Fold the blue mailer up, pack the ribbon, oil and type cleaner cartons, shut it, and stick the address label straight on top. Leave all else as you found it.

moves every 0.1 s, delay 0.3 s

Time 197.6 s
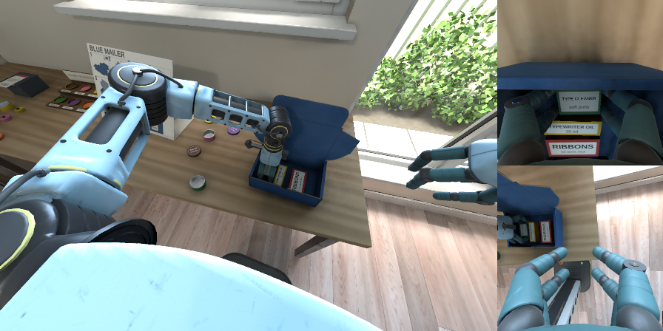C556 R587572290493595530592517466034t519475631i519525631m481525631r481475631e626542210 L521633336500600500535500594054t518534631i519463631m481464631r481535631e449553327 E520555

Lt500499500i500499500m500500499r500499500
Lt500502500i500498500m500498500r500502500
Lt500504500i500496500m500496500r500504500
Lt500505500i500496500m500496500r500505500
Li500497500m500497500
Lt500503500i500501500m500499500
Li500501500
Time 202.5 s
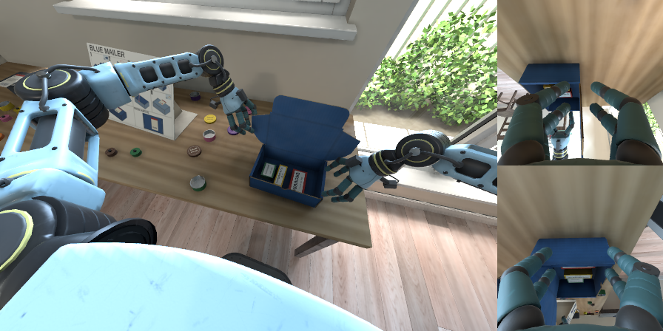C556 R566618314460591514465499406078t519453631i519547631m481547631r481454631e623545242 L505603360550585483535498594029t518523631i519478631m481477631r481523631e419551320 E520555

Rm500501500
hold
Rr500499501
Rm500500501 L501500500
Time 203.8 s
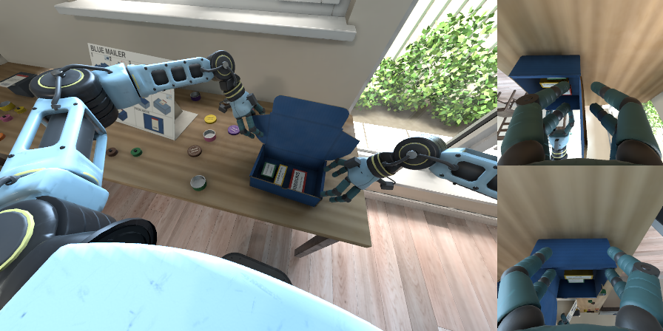C556 R566619315459590515465500406078t519453631i519547631m481547631r481454631e623546242 L511604359550585483535498594029t518523631i519478631m481477631r481523631e422551322 E520555

hold
L500500501499496500500t500494500i500510500m500511500r500489500
Rr500497501 L500500501499491500500
L499500500499488500500t500494500i500505500m500506500r500495500
Rr500496501 L499500499499486500500t500494500i500505500m500504500r500496500
L499500499499483500500t500496499i500505499m500505499r500495499
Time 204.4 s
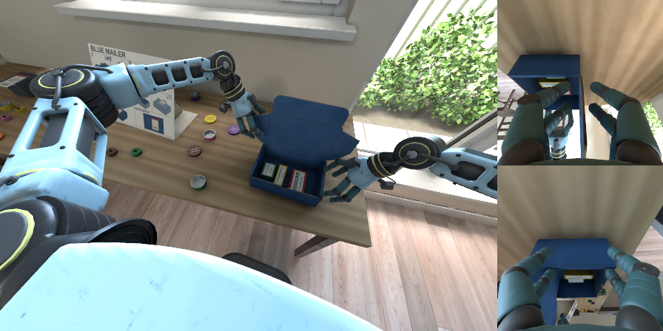C556 R566619315459590515465500406078t519453631i519547631m481547631r481454631e623546242 L511604359551585486530498596017t518518631i519485631m481485631r481515631e422551322 E520555

L500500498499480500500t500492497i500514495m500514495r500486495
L500500496500477500500t500496498i500505498m500505498r500495498
L500500494500477500500t500499501i500498501m500498501r500502501e487489492
L499500493500476500500m500496501r500506502e488488492
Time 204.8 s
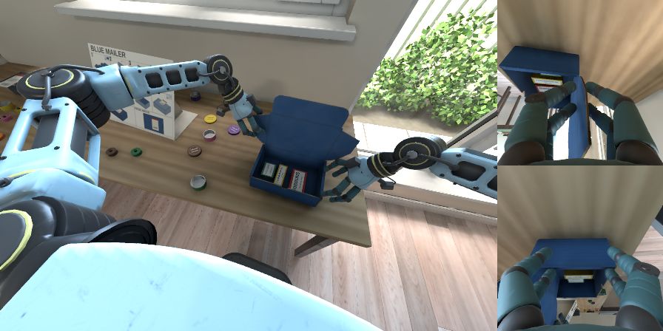C556 R566619315459590516465500406078t519453631i519547631m481547631r481454632e624546242 L510604359553585494512499599006t518513631i519490630m481490630r481510630e418550320 E520555

Rr500495500 L499500493499476500500m500497501e490489493
L500500492499476500500r500502501e493493495
L501500492499476500500
L502501492500476500500t501497499
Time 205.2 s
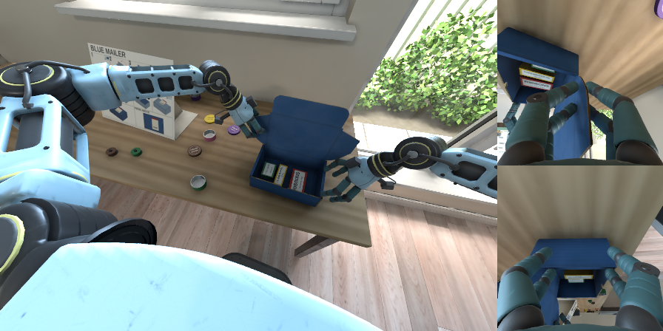C556 R566618315459590516465500406078t519453631i519547631m481547631r481454632e624546242 L510603357553585510484499599008t518514632i519489631m481487631r481512631e414547318 E520555

L503501492500476500500t501496498m500501500
L503501493500478499500m500502500
Rr500495500 L503500494499480499500t500496498
L503500496499485499500m500503499
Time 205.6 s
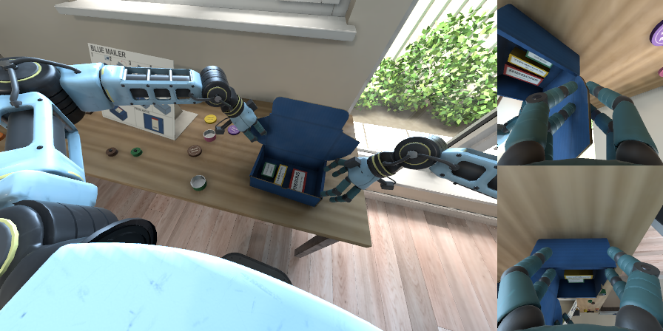C556 R566619315459590515465500406078t519453631i519547631m481547631r481454631e624546242 L510604355548584524457499590009t519514632i519489631m481486632r481512631e413545317 E520555

L502500497499490500500t500496499
Rr500494499 Lm500504499
Lt500496499m500504499
Rm500501500 L501501500
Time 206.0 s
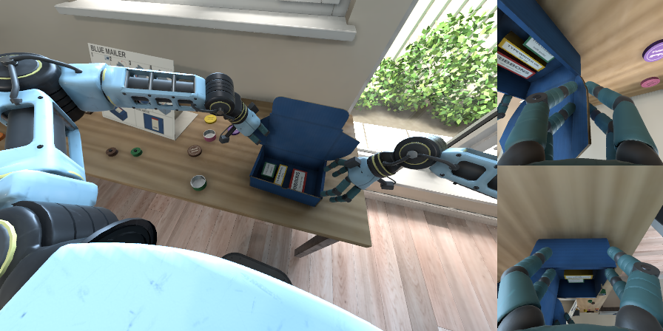C556 R566619315459590515465500406078t519453631i519547631m481547631r481454631e624546242 L510604353543584533440500580008t519513631i519489631m481486632r481512631e414544318 E520555

Lt500495498m500505498
hold
hold
Rm500502501 Lm500505498
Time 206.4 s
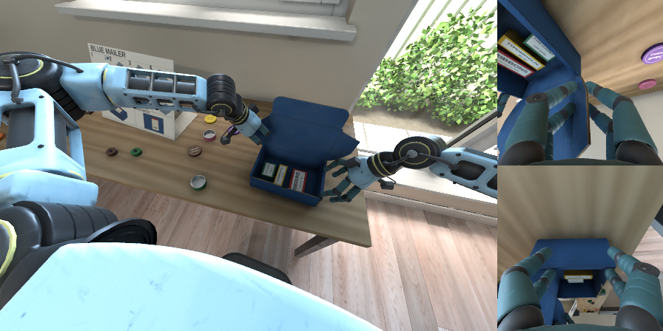C556 R566619315459590515465500406078t519453631i519547631m481547631r481453631e624546242 L511604353543584533439500579007t519512631i519489631m481487632r481512631e414544318 E520555

hold
L501500500500498500500t500509499i500487500m500492499r500512500
Rr500494501 L502500499500496500500t500520499i500480500m500482499r500519500
L502500498500496500500t500522499m500479499
Rr500494501 L502500496500496500500t500517499m500487500
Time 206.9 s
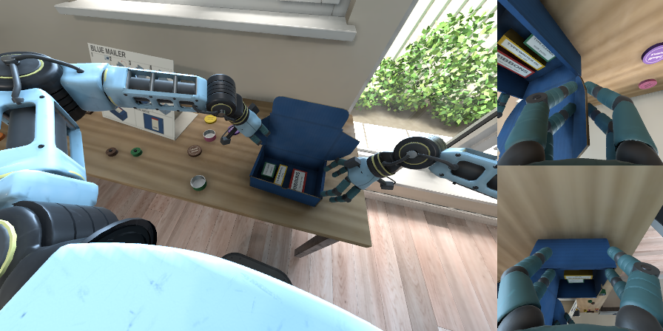C556 R566619315459590515465500406078t519453631i519547631m481547631r481453630e623546242 L511604353542584534438500579017t519517631i519483631m481484631r481517632e414544318 E520555

L501503495502498498500t500510499m500495500
Rm500502501 L500508493505499493500t500501501
L499513491509501489500t500495502
L498516490511503486500t500494501
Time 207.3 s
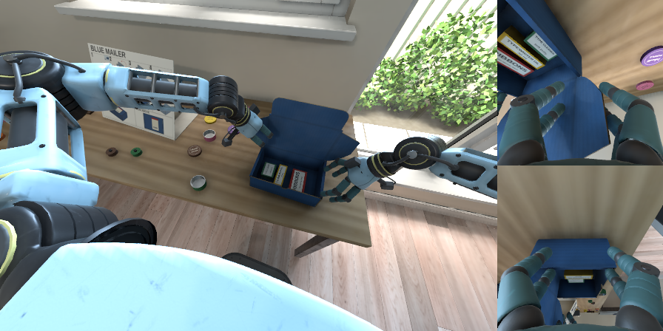C556 R566619315459590516465500406078t519453631i519547631m481547631r481453631e623546242 L511604352542583536435499576052t519537630i519469631m481468631r481531631e415544318 E520555

L497513487509504488500e478514487
Rm500502501 L496508483505506492500t500498500
L497503480502508497500
L500501479500509500500
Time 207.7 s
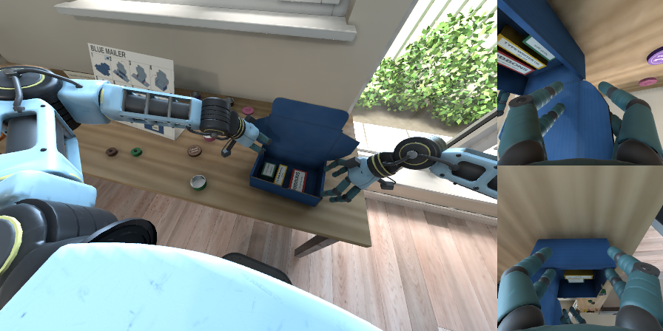C556 R566619315459590515465500406078t519453631i519547631m481547631r481453631e624546242 L511608348555572544438500578047t519532631i519469631m481469631r481532631e408549315 E520555

L506501480500509500500r500498499
L513500482500509500500
L519499486500508500500r500493499
L523498492500508500500r500490499
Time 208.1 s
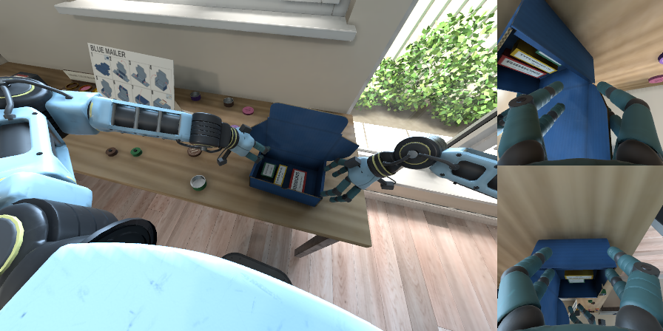C556 R566619315459590515465500406078t519453631i519547631m481547631r481452631e624546242 L510609342559571539445500583046t519531631i519469631m481469631r481537632e405550312 E520555

L525498498500506500500r500489499
Rr500496499 L525498502r500488499
L524499506r500488499e523494514
Rm500502501r500497499 L523500508r500489499
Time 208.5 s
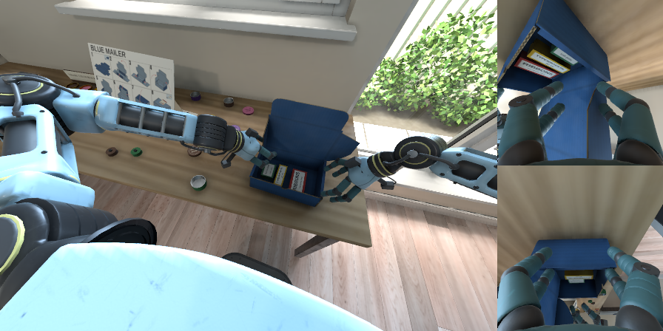C556 R567619315459590515465500406078t519453631i519547631m481547631r481452631e624546242 L517608339562570534452500588046t519531631i519469631m481469631r481536631e409550315 E520555

L519500510
Rr500498500 L514501511
L510501510r500500501
L507501508r500502501
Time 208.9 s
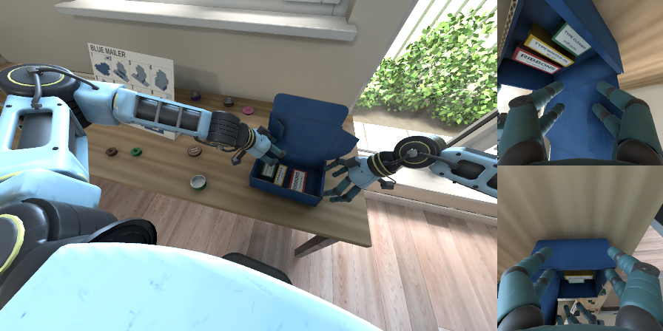C556 R566619315459590514465499406078t519453631i519547631m481547631r481451630e623546242 L524608341563570533453500588046t519531631i519469631m481469631r481525630e416548320 E520555

Rr500499501 L504500506r500504501
Lr500506501
Rr500500501 Lr500507501
Lr500508501
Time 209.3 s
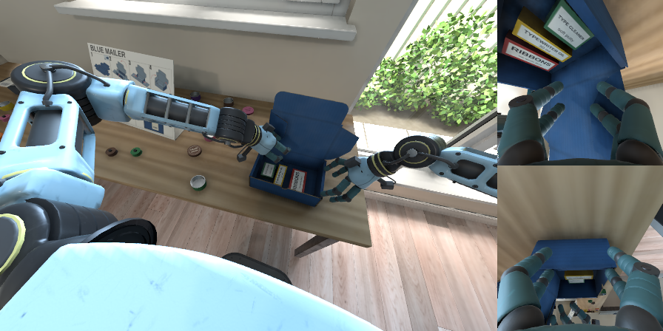C556 R566619315459590514465499406078t519453631i519547631m481547631r481451630e623546242 L527608344563570533453500588046t519531631i519469631m481469631r481524630e419548321 E520555

Lr500509501
Rr500500501 Lr500510501
Rt500512500i500489499m500489500r500512500 L496501498500504501500t500511500i500489500m500489500r500523500
L488501493500511501500t500516500i500484500m500484500r500530499
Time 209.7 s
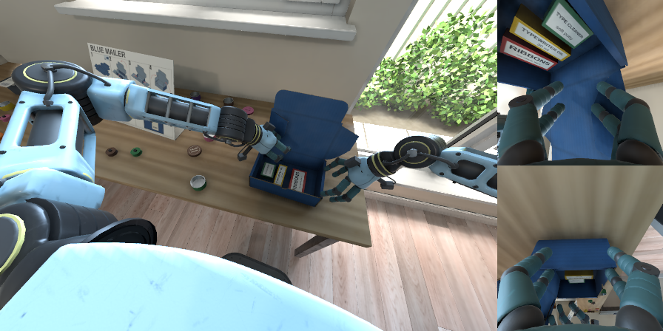C556 R566619315459590515465499406078t519453631i519547631m481547631r481451631e623546242 L527608344563570533454500589046t519531631i519469631m481469631r481526630e419548321 E520555

Rt500512500i500489500m500488500r500513500 L480501489500517501500i500486500r500531498
Rt500512500i500488500m500487501r500514501 L476500486499520500500r500525497e472490483
Rt500512500i500488500m500487501r500514501 L472500488499522500500r500517497e474491482
Rt500505500i500488500m500486501 L469501494499522500500r500510498
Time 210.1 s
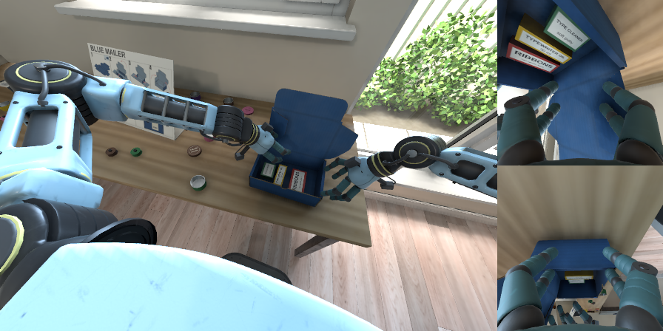C556 R566619315459590515465499406057t519464631i519537631m481545630r481453630e623546242 L524608342565571527463499593072t519545631i519456631m481456631r481547631e415547319 E520555

R498505499t500505500i500495500 L467502499500522500500r500503499
R498499499i500496500 L467503502500521501500r500497501
R503490496 L471502502500521504500r500488502
R512480492m500488500r500512500 L477503501501519508500r500486502
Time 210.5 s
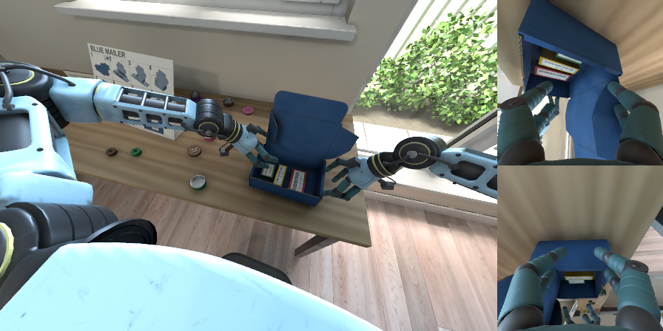C556 R566619314459590515465499406035t519475631i519525631m481544631r481455631e623546242 L512609339570571507490499600077t519547631i519453631m481453631r481562628e406546312 E520555

R526471491m500488500r500512500 L484504499502518512500
R540467493501499501500t500501500i500499500m500499500r500505500 L489505498503516514500
R547468506502499503500t500506499i500491498m500492499r500507499 L492505498503515516500
R547472525503499506500t500501500i500499500m500495500r500505500 L493506499503514516500
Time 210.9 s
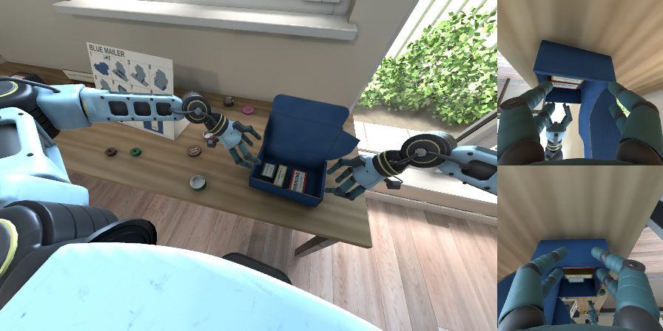C556 R570614312460591514465500406031t519477631i519524631m481530631r481468631e625545237 L505610338564576494510499599077t519547631i519453631m481453631r481550630e403548309 E520555

R539478540503499507500t500499500i500501500r500505500e494497521 L496509499503513515500e523488515
R528483548503500507500r500504500 L502513497503511512500
R509489544503500506500 L505516496502508509500
R486496533 L504517496
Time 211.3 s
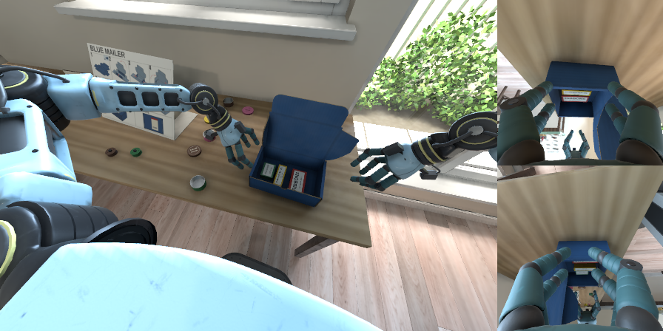C556 R585604318455588516466500406026t519479631i519521631m481524631r481475631e625545235 L502612338548587487528499596077t519547631i519453631m481453631r481548631e408546314 E520555

R468503523 L502516497
R460506516 L500515498
R466506511 L499511499
R477505507 L499510499r500499501
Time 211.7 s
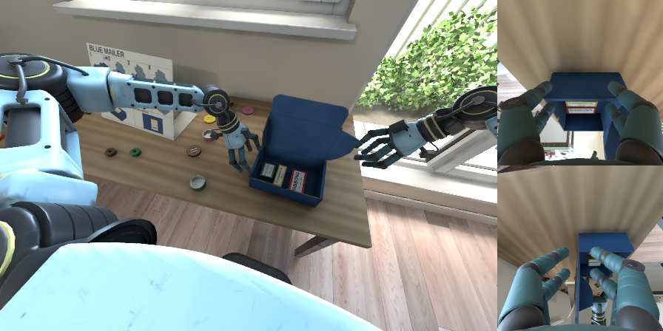C556 R584602331450585518466500406029t519477631i519523631m481523631r481477631e621544246 L503618337540591485535500594077t519547631i519453631m481453631r481548631e413544317 E520555

R488503505 L500510499m500500501
hold
hold
Lm500501502
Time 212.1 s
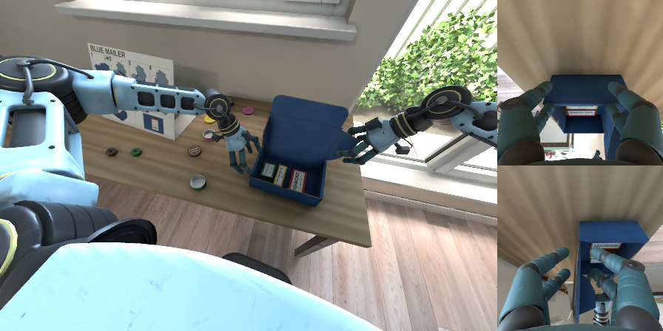C556 R575603335451585518466501406030t519477631i519523631m481523631r481477631e619545251 L503619338541590485535499594077t519547631i519453631m481452630r481548630e414545318 E520555

Lr500498502
Lm500502502
hold
Lr500498501
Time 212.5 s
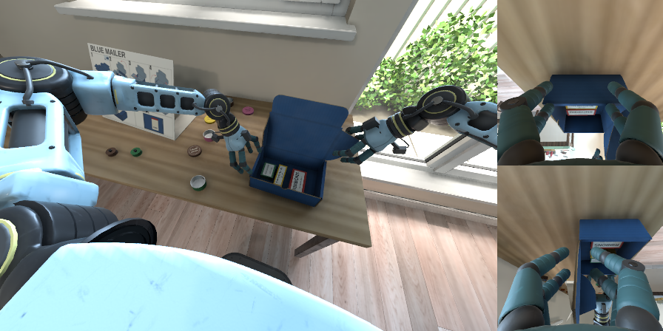C556 R574603335450585518466501406030t519477631i519523631m481523631r481477631e619545252 L503619338542590485535499594077t519547631i519453631m481452631r481548631e414546318 E520555

Lr500497501
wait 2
R501500500500504500500t500511500i500489500m500489500r500511500 Lm500503501
R501500500500509500500t500506498i500491498m500490497r500509498
R501500500499513500500t500504500i500497500m500496500r500503500 Lr500497501
R501500500499514500500t500504500i500496500m500495500r500504500
R500500499500517500500t500503501m500498501
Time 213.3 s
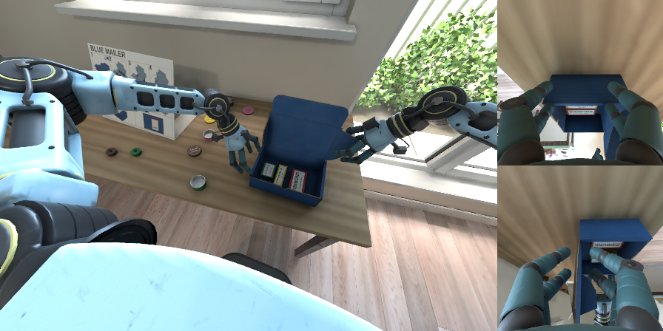C556 R575604335451585520462501407017t519484631i519516631m481517631r481483631e619544251 L503619338542590485535499594077t519547631i519453631m481452631r481548631e414546318 E520555

R500501498500520500500t500504501m500497501e504490488
R498500496500522500500t500506498i500491497m500490497r500509497 Lm500504502r500496501
R497500494500523500500t500514493i500480490m500479489r500520490
R496500494500523500500t500501500i500500501m500499500r500500501
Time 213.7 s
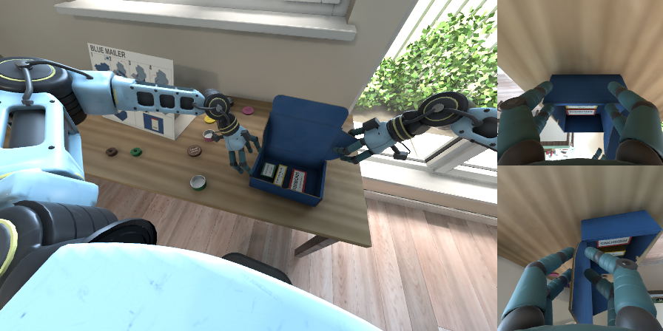C556 R575604335456585529445500417011t519487631i519513631m481513631r481486631e620542247 L503619338542590485535499594077t519547631i519453631m481452631r481548631e414546318 E520555

R496499494500523500500t500498501i500506503m500502501 Lm500504501
R496499494500524501500i500509505m500503502r500493504 Lm500505501
R494500494500524501500i500505502e499491495
R494501495500524501500i500502500r500498500e499495498
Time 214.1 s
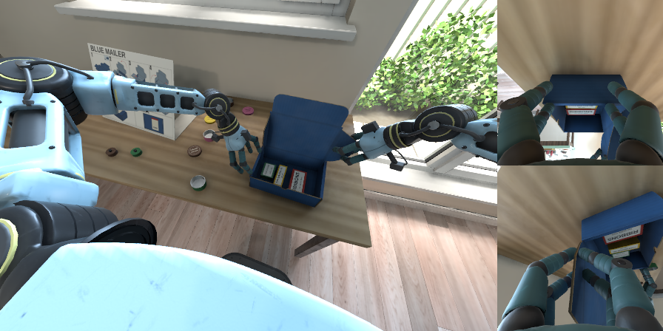C556 R574604334468585542422501437007t519487632i519509630m481512631r481490630e621538243 L503619338542590485535500594077t519547631i519453631m481452631r481548631e414546318 E520555

R494501495499523500500e500500500
R494500496500522500500t500504499m500499499e498500504 Lm500505501
R494500497500520500500m500498499e497496505 Lr500495501
R495500498500515501500t500505499
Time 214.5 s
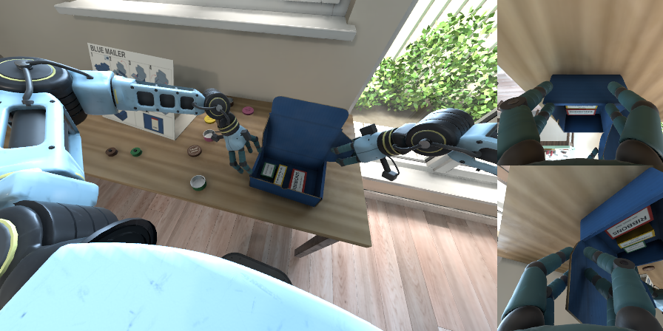C556 R573603332478585549409501458012t518485632i519513631m481514632r481487631e621535242 L503619338542590485535500594077t519547631i519453631m481452631r481548631e414546318 E520555

R497500499499510501500m500497499r500501500
R498501500t500505498 Lm500506501
Rt500505498i500499500
Rt500505498m500496498
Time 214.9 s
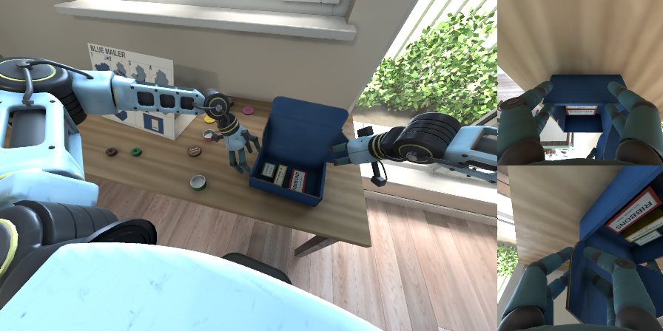C556 R571603331488585552403500477011t518486632i519513631m481514632r481487631e620534243 L503619338542590485534500594077t519547631i519453631m481452631r481548631e414546318 E520555

hold
R500500500500500500500t500505498
Lm500506501r500494501
Rt500505499m500496499
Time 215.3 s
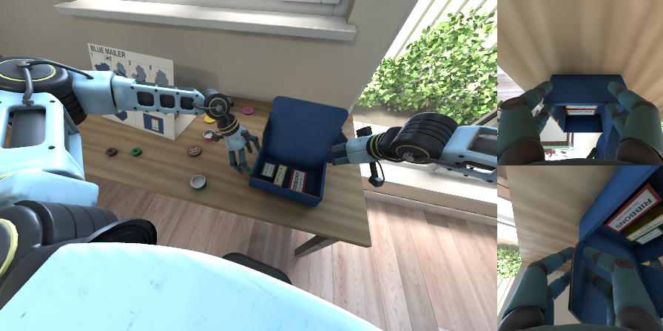C556 R571604331489585552402500478009t519487631i519512631m481513631r481488631e620534244 L503619338542590485534500594077t519547631i519453631m481452631r481548631e414546318 E520555

Rm500495499 Lm500507501
Lr500494500
hold
R499500500500502500500t500490499i500512500m500508498r500488500
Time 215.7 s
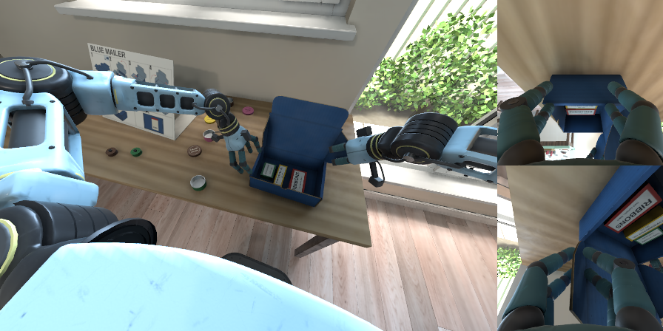C556 R571604331489585552402500478007t519488631i519512631m481513631r481488631e620534244 L503619338542590485534499594077t519547631i519453631m481452631r481548631e414546318 E520555

R498500500500504500500t500480499i500519500m500518498r500481500
R496500499500505500500t500478498m500521498 Lm500508501r500493501
R496500498500504500500t500483498i500511500m500513500r500489500
R496504496503502501500t500490499m500505501 Lr500493502
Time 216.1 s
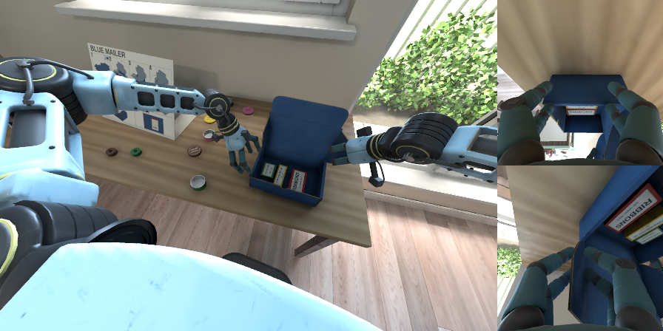C556 R571603331490585552402500481033t519475631i519523631m481523630r481477631e620534244 L503619338541590485535500594077t519547631i519453631m481452631r481548630e414546318 E520555

R496509494509500502500e509517490
R496514492514498503500t500503501e515530482
R495515490518497504500t500506501e517538476
R494513488515496503500t500506501e514536477 Lm500507502
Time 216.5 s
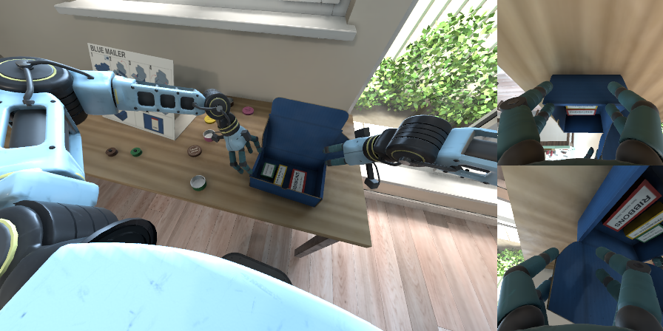C556 R569604330491583555401500483052t519462629i519530631m481532631r481470631e621535243 L503619338542590485535500594077t519547631i519453631m481453631r481548631e414546318 E520555

R493508484510494502500t500504501e511529476 Lr500493501
R491503482504493501500
R488501483501492501500
R483500488500491501500 Lm500506502
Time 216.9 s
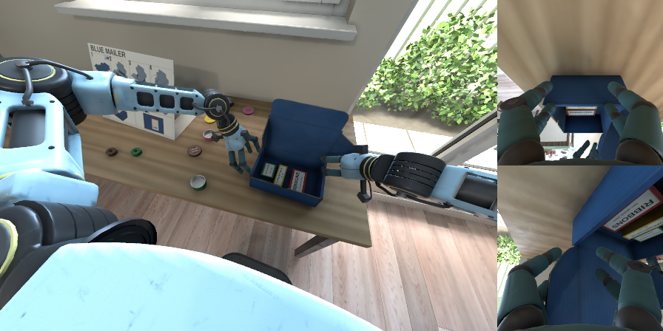C556 R567609325484571568403500477046t519468631i519530631m481531631r481468631e626547236 L503619338542590485535499594077t519547631i519453631m481454631r481547631e414546318 E520555

R480500494500491500500 Lr500494501
R478499501500491500500r500507499
R477498508500492500500r500510499 Lr500495501
R479498513500494500500r500512499 Lm500505501
